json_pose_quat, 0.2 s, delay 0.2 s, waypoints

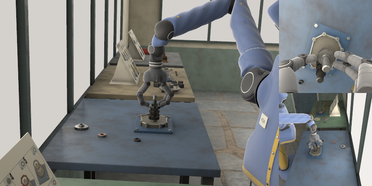R 409 -586 90, 0 1 -100, -100 -4 0, 46, tips 0 -35 159, 15 33 160, -15 33 160. Base. Camera 869 1188 567, -21 -95 -22, -98 21 3
{"arm": {"position": [0.409, -0.586, 0.090], "rotation": [0.001, -0.722, 0.692, 0.004], "gripper": 0.046, "thumb": [0.000, -0.035, 0.159], "index": [0.015, 0.033, 0.160], "middle": [-0.015, 0.033, 0.160]}, "base": [0.000, 0.000, 0.000]}

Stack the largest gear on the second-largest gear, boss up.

{"arm": {"position": [0.409, -0.587, 0.092], "rotation": [0.000, -0.723, 0.691, 0.002], "gripper": 0.048, "thumb": [0.000, -0.036, 0.159], "index": [0.015, 0.034, 0.160], "middle": [-0.015, 0.035, 0.160]}}
